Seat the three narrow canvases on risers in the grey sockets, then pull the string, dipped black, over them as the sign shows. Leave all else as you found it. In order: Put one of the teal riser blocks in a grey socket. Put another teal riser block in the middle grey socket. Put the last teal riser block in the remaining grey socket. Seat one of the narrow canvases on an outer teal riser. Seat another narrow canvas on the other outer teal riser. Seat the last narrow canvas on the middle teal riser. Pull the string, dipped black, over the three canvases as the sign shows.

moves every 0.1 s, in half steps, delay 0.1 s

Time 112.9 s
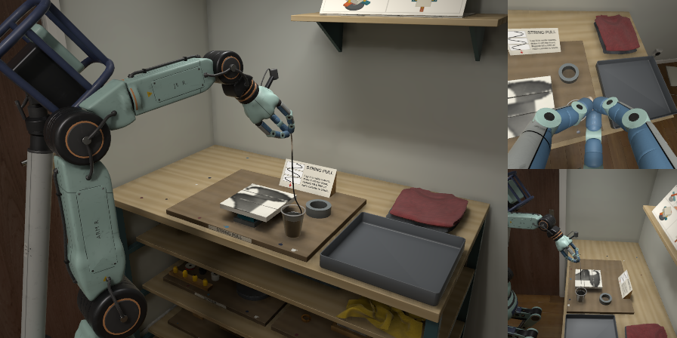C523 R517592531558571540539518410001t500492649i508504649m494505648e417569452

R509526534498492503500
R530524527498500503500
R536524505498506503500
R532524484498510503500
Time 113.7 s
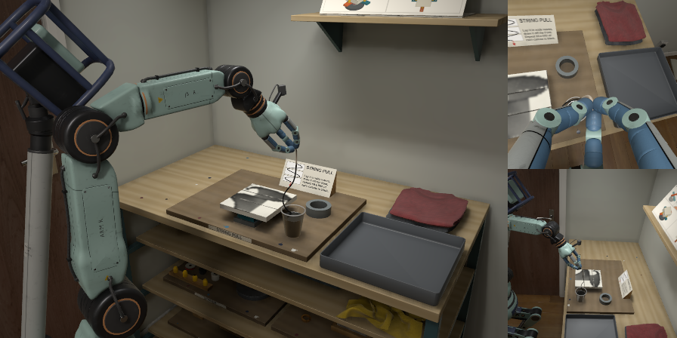C523 R522602530556575536536517408001t500492649i508504649m494505648e420569455

R474524518498490503500
R490526530498490503500
R513536530496496505500
R529548522495502506500
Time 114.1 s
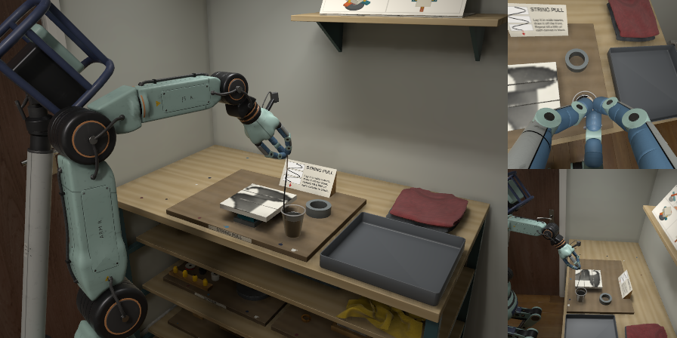C523 R518608534552576538541516410001t500492649i508504649m494505648e419569453

R532554501495506506500
R523558482496508505500
R503560472497508508500
R486562475497504508500
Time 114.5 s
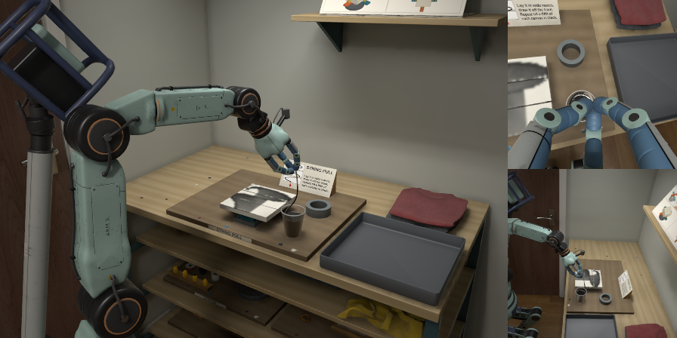C523 R523622533550581532535515408001t500492649i508504649m494505648e424569458

R478562489495498506500
R478560503495496506500
R481562506494496508500
R483562500494498508500
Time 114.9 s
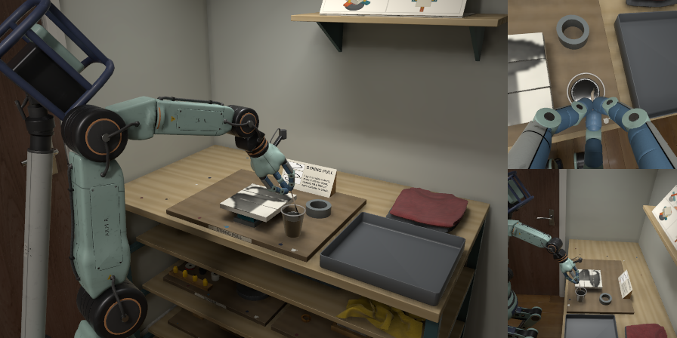C523 R518635532545584530536514408001t500492649i508504649m494505648e424569458

R478556483495500506500
R474546471496502505500
R482526477t500504497i494497495m503496496
R493510490t500493498i504503497m494502498
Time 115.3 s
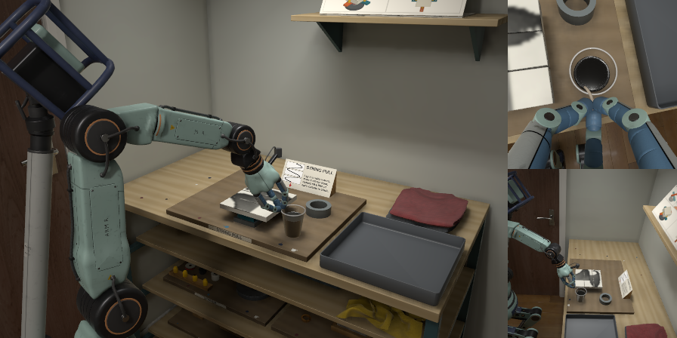C523 R514645528542586528535513407001t500492649i508504649m494505648e423569457

R498502499t500486498i511507497m487506498
Rt500485498i513507498m486506499
hold
Rt500496500m495502500
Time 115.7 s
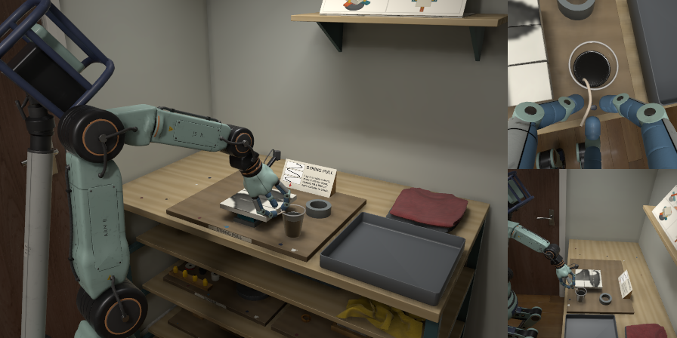C523 R513645527542586528535513407024t500479646i517510646m483510646e422569456

Ri502501501
hold
hold
hold
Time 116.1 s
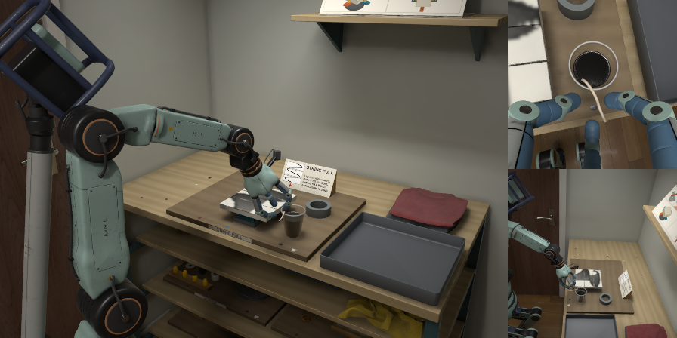C523 R513645527542586528535513407030t500477646i520512647m480511646e422569456

hold
R492478494t500490500i508505499m491505500
R482454487t500485500i513507499m487508500
R478432486499500502500i512507500
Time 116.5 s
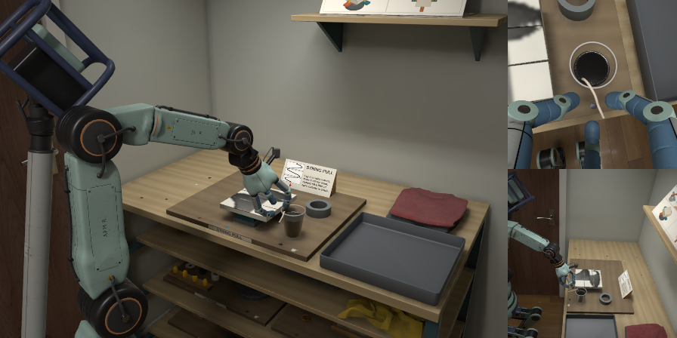C523 R512642526542586528535513407038t500472647i523514647m477513646e421569455

R481418488499502504500
R483410490
R484406488498502503500
R487416490498504503500
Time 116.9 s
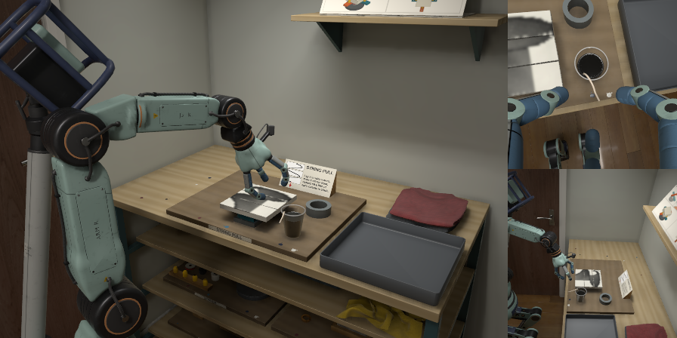C523 R507622523540588526534513407060t500462646i533519647m467519646e416569451

R490434493
R494462498
hold
R500500500499500502500
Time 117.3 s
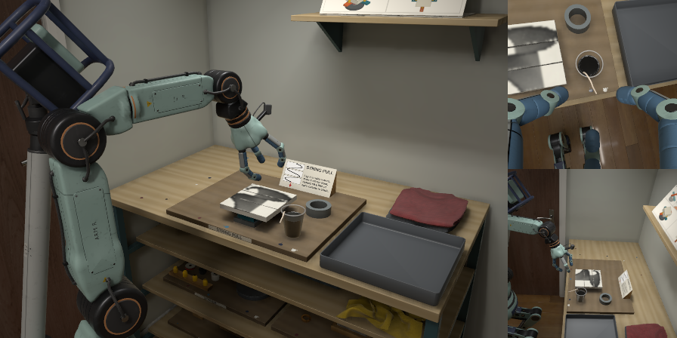C523 R506612522540588525532513406060t500462646i533519647m467519646e415569451

hold
hold
hold
hold
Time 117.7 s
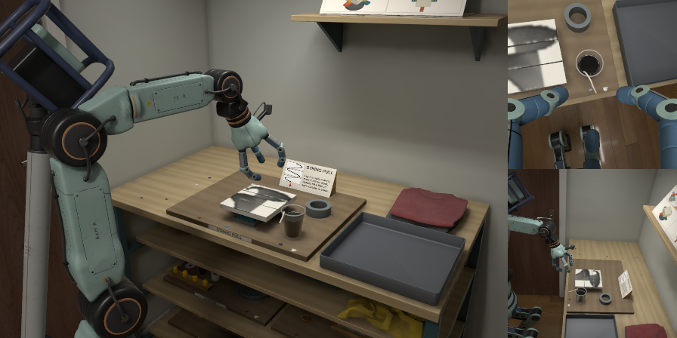C523 R506613522539588525532512406060t500462646i533519647m467519646e415569451

hold
hold
hold
hold
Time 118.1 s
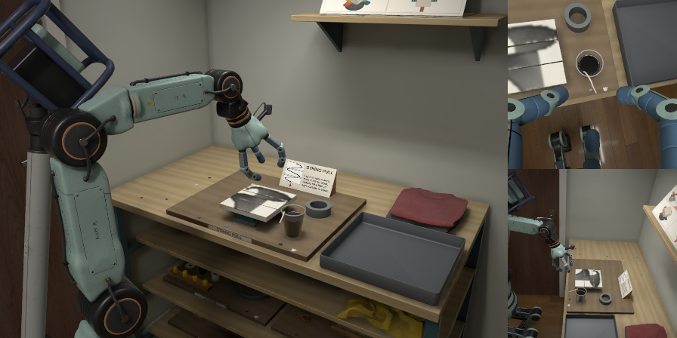C523 R506613522539588525532512406060t500462646i533519647m467519646e415569451

hold
hold
hold
hold
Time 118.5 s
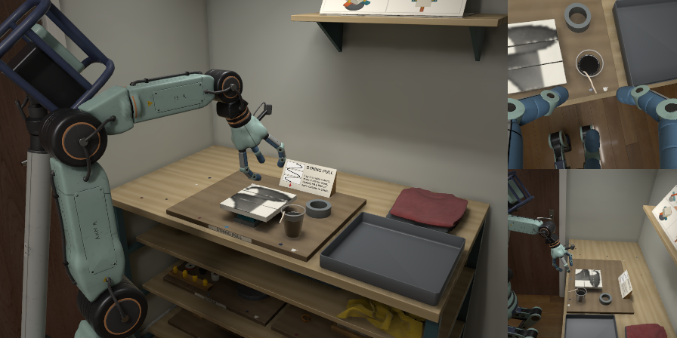C523 R506613522539588525532512406060t500462646i533519647m467519646e415569451

done
